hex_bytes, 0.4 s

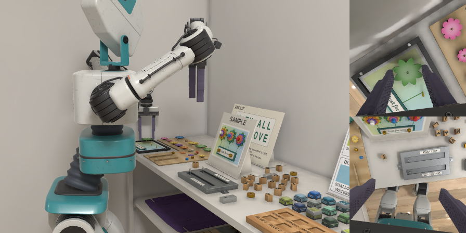R 80 144 1433, 0 100 0, 16 0 -99, 128. L -148 416 1993, 0 100 0, 100 0 6, 56. Base. Camera 448, 0 15 99, 100 0 0

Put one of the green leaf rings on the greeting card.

8008008008008008000008087FC8147E77E0801972800800800
